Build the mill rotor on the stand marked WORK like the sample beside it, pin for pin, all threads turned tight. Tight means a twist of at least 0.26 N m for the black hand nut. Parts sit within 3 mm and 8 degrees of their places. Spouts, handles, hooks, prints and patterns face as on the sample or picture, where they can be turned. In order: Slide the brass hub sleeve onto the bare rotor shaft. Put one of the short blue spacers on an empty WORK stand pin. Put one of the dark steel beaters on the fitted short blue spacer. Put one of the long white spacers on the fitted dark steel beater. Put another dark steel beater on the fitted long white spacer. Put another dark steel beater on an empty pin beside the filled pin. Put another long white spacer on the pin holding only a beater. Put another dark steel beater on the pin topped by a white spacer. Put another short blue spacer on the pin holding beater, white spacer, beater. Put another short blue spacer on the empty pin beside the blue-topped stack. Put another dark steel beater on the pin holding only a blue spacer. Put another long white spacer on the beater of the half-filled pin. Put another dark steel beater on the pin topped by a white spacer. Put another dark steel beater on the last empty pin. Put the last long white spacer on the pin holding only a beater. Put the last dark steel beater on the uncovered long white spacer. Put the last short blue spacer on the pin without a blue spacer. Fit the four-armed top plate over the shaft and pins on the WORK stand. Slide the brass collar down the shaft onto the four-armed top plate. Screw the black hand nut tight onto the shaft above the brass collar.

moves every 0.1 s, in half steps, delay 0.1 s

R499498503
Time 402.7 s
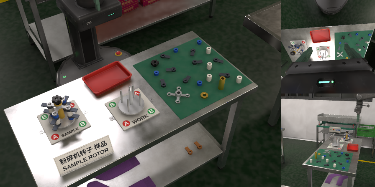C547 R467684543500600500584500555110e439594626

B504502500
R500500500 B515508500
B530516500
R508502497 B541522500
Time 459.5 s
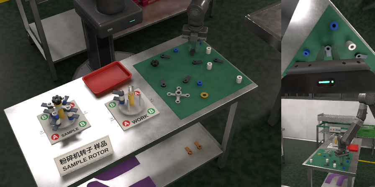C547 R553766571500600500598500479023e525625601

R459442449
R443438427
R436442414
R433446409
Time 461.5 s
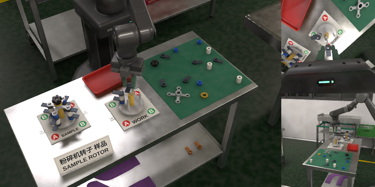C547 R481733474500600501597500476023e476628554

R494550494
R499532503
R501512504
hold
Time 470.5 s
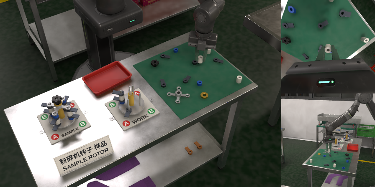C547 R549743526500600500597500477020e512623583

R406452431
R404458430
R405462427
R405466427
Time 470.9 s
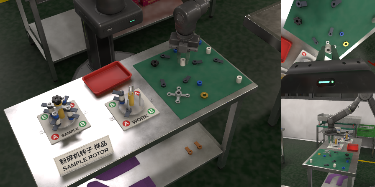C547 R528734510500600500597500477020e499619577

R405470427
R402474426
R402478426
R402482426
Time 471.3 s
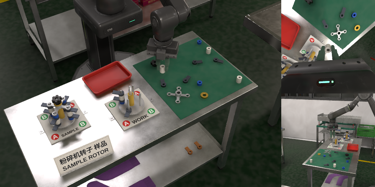C547 R509729495500600501597500477020e488619569

R402488426
R400498427
R409514432
R422534440
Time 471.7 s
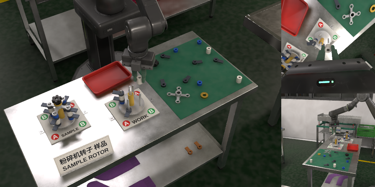C547 R485731477500600501597500477020e478625558

R446544460
R476544485
R497530499
R503514503
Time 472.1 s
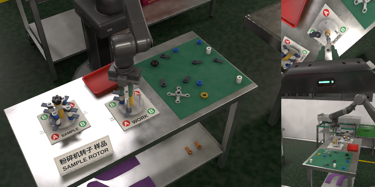C547 R480739473500600500597500477020e476631552

hold
hold
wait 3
R501496504
hold
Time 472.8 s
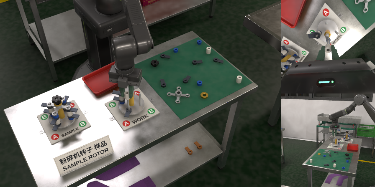C547 R481739473500600500597500477020e476631552

R501498504
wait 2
R501506502
R500514500
R500518500
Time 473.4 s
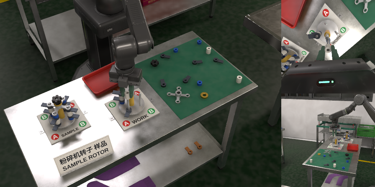C547 R481741473500600500597500477020e476632551

R499520503
R499530504
R501542502
R501542502
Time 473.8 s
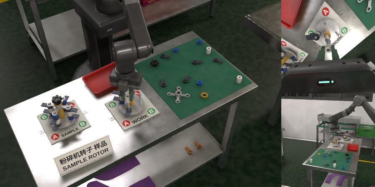C547 R481747473500600500597500477020e477636549

R501536502
R501528502
R499524503
R499518503
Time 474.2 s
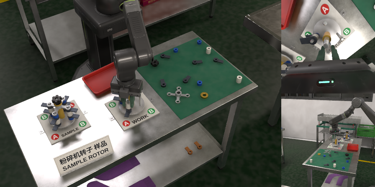C547 R481755473500600500597500477020e478639546

R501508502
R501502502
hold
hold
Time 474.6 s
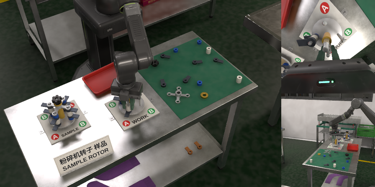C547 R481757473500600500597500477020e478640546

R501500502499500498517
hold
R499500503500500500500
hold
hold
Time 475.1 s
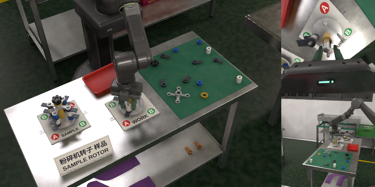C547 R481757473500600500597500477037e477640546

R501496502
R501486502
R501470502
R501442504
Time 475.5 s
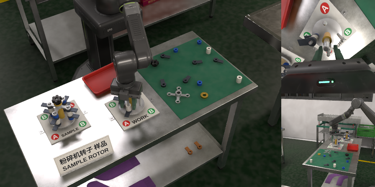C547 R481752474500600500597500477037e477639547

R501410504
R515396514500496500500
R539402533500490500500
R563426552500484500500
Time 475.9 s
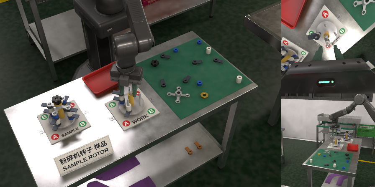C547 R485734477500600500598500481037e477627556

R580454567500480500500
R590480577500474500500
R593496578500470500500
R593508578500468500500
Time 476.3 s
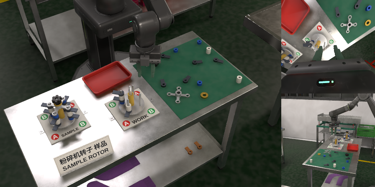C547 R504728492500600499600500500037e485619568

R591516579500466500500
R591520579502464499500
R590524577502462499500
R589528575500462500500
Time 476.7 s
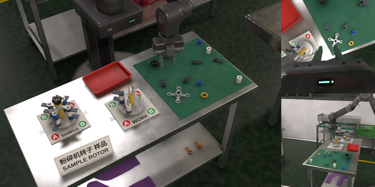C547 R524732510500600500596500528037e495617577

R589532575500460500500
R588534575502460499500
R587536574501462497500
R585538574499462498500
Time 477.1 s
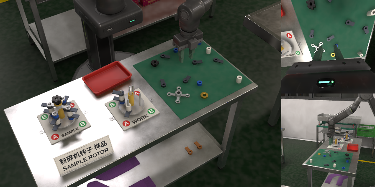C547 R545740526500600500583500555037e507620583

R585540574500462500500
R584542572500464500500
R584544570501466497500
R581546569501468497500
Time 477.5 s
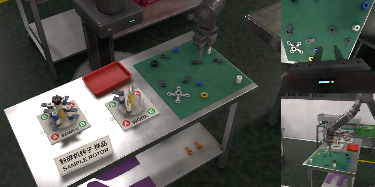C547 R564750542500600500565500576037e520626590

R578548566500472500500
R563544554500476500500
R540534535499478498500
R519520517501486497500
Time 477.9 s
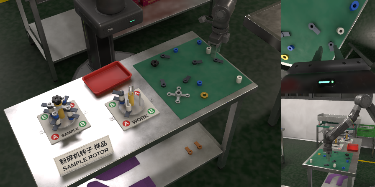C547 R578760554499600500548501588037e531634595

R505506507501494497500
hold
hold
hold
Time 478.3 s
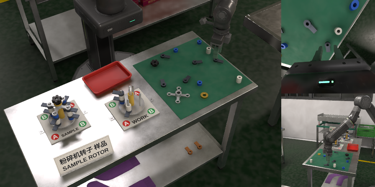C547 R579761555500600500546500589037e531634596

hold
R497498499
R497498497
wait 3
R496510501
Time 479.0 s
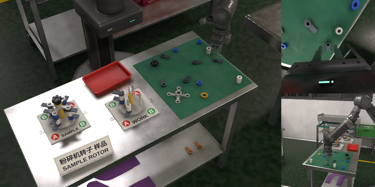C547 R579761554500600500546500589037e531634595

R496524499500498500500
R497528499
R498526501
R498518501
